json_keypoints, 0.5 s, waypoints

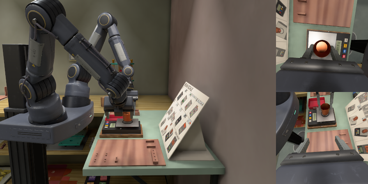R 388 -129 159, -14 69 -71, 98 20 0, 90. L 373 99 100, 7 -33 -94, -98 -20 0, 57. Base. Camera 617 -1023 443, -16 97 -19, 99 17 1
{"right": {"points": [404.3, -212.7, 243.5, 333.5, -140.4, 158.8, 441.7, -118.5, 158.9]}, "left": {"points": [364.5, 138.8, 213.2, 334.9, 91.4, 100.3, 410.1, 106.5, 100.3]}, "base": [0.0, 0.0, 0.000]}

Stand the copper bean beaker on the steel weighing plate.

{"right": {"points": [404.4, -212.7, 243.5, 333.5, -140.4, 158.7, 441.7, -118.5, 158.8]}, "left": {"points": [363.2, 141.4, 202.8, 339.3, 94.8, 89.8, 404.8, 108.0, 90.3]}, "base": [-0.1, 0.0, 0.000]}
